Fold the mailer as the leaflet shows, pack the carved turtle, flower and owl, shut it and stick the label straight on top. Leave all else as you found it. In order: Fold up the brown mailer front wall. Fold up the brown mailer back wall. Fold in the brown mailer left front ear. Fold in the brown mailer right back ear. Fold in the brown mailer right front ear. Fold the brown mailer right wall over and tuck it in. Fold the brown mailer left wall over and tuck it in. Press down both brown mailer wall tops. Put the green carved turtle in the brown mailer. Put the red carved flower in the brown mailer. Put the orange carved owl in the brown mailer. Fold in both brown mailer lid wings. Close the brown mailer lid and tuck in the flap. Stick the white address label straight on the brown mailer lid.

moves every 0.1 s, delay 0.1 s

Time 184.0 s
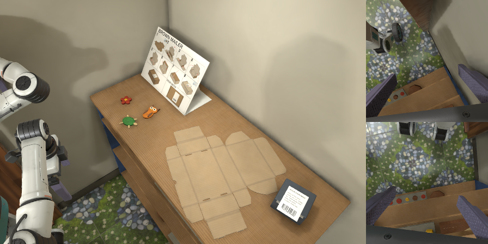C549 R400703357500600500467500594128e421648286 L311697443500600500467500595128e376642408

hold
B504500498
B513500494
B526500489
B539499484
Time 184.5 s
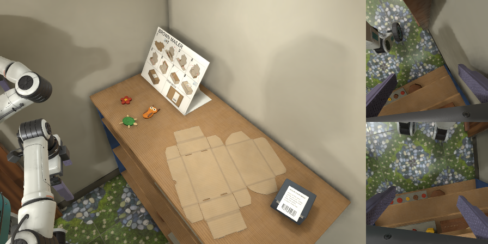C549 R406703357500600500469500595128e426648286 L317697445501600500469500595128e383642409

B550499480
B557499477
B561499475
L501500500 B562499474
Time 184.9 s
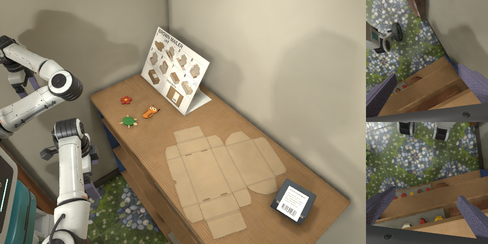C549 R432703358500600500475500597128e447648285 L350697452500600500476500597128e412642412

B561498475
B556498477
B548499480
B538500483
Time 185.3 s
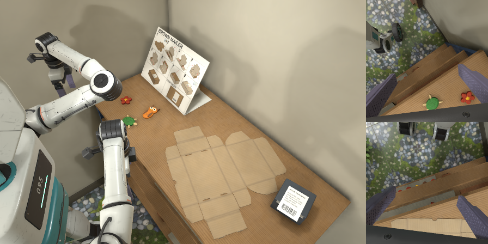C549 R459703357499600500482500598128e468648284 L384697456500600500483500598128e443642412

B526500488
L498500500 B513500494
B505500504
B507500519
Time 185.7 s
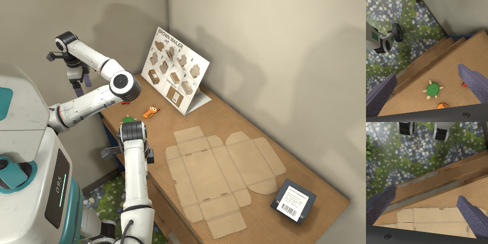C549 R467703357499600500484500599128e475648283 L393697457500600500484500599128e452642412

B516500535
L501501501 B525501550
R502501501 B530502561
R500500502 L499500501 B532502566
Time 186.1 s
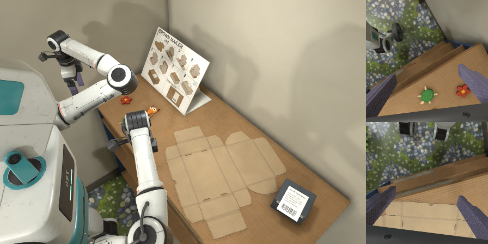C549 R471703371500600500471500596128e489648299 L384697460500600500471500596128e448642423

B532502566
B530501561
B525501551
B518501537
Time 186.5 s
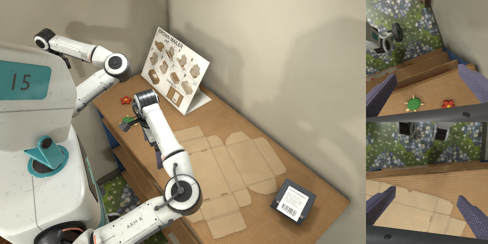C549 R474703391500600500454500589128e505648323 L372697462500600500454500589128e441642438

B509501520
R499500498 L500500499
L501500499
hold
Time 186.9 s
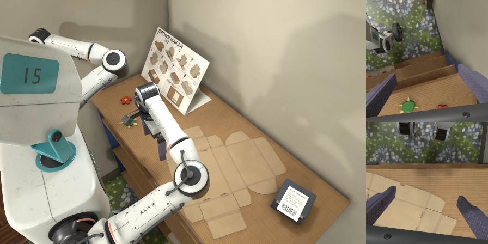C549 R473703394500600500450500587128e507648328 L369697462500600500451500587128e440642440

R501500501
hold
hold
hold
hold
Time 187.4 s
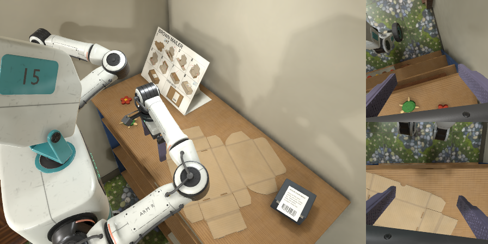C549 R473703394500600500450500587128e507648328 L369697462500600500451500587128e440642440

R497501501500501502500
R493502501501503504500
R488503502501506507500e502501497
R483503504501508510500e502499496
R479502505502511513500e503501495
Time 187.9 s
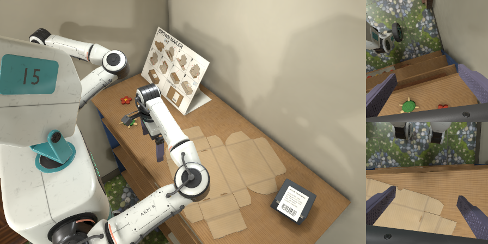C549 R469704395492600501456496590128e507648327 L369697462500600500451500587128e440642440

R474502506502513516500e504504495
R470500508501516519500e504503494
R467496510499519522500e505504492
R466491512498523525500e505505493
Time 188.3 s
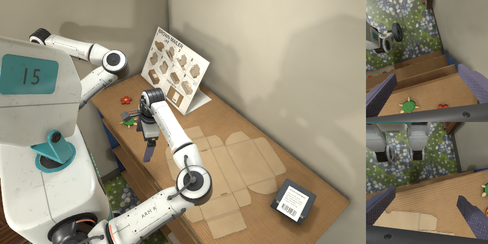C549 R457704398468595507479486597128e509650325 L369697462500600500451500587128e440642440

R466485516497526528500e506507491
R467480519495528530500e506508491
R472474524492531533500e507508488
R480468529489534536500e507509488
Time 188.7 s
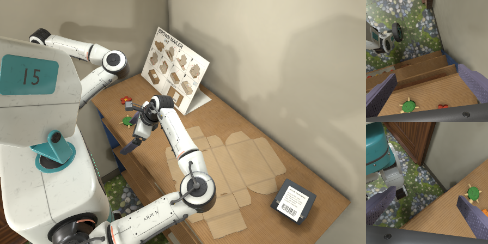C549 R443697405437575520524495597128e512652321 L369697462500600500451500587128e440642440

R491464534486536539500e507510487
R504463538484538542500e507510486
R520463543481540544500e507511485
R536468544479541547500e506509486
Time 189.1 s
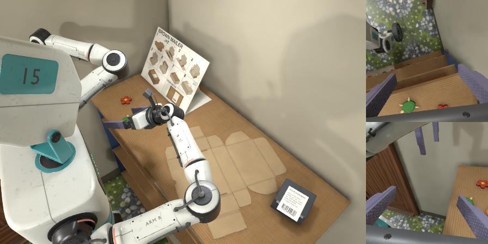C549 R441682420421539548561543566128e515656315 L369697462500600500451500587128e440642440

R553477544477541549500e506510484
R570489540476542551500e506511483
R584504533475543553500e506512482
R593521523475544553500e505511483
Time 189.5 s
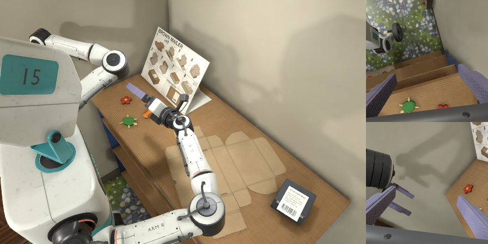C549 R466674439445512583530595506128e517660308 L369697462500600500451500587128e440642440

R597536511477544553500e504510485
R595548497479544551500e503507485
R588556482480544548500e503505486 Le500500500
R576561470480543545500e502505488 Le500501500
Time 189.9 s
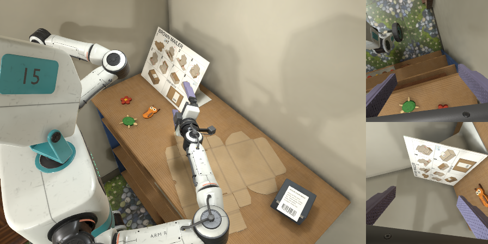C549 R507691442495522597447582479128e519663302 L369697462500600500451500587128e440642440

R563563459481542542500e501504489
R550562450482542538500e501502491
R538558444483541534500e501501493 Le501498499
R529549441484539530500e501501494
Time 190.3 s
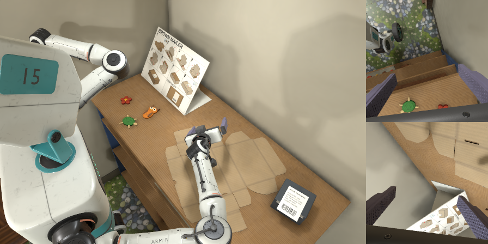C549 R533717424529556578406532512128e520665297 L369697462500600500451500587128e440642440

R522538442485537526500
R516523447487534522500
R512512452489531519500e501501498
R509503458490528516500e501502499
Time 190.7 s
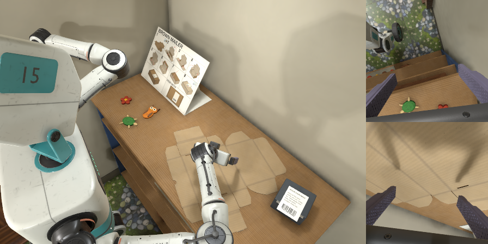C549 R542732399536582545418504558128e520666295 L369697462500600500451500587128e440642440

R505498463491525515500e501501500
R502493468493523513500
R498492471493520512500e500499500
R496492474493516511500e500502500
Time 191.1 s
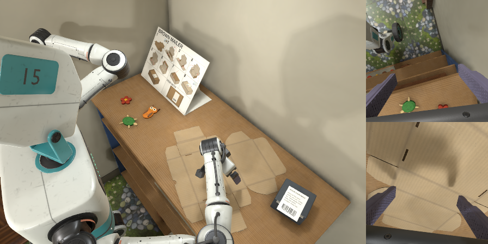C549 R544731384529593521445498583128e520666294 L369697462500600500451500587128e440642440

R494493477494514510500e500503500
R494493481495512509500e500501500
R494494485496509507500
R495495489497506505500
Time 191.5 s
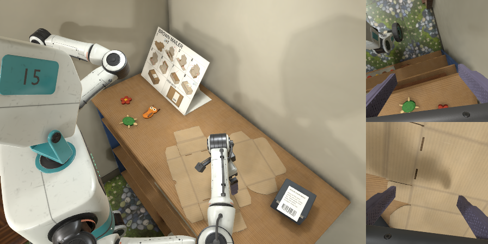C549 R542728374518598509463498593128e520666294 L369697462500600500451500587128e440642440

R497496492497505504500
R498498495
hold
hold
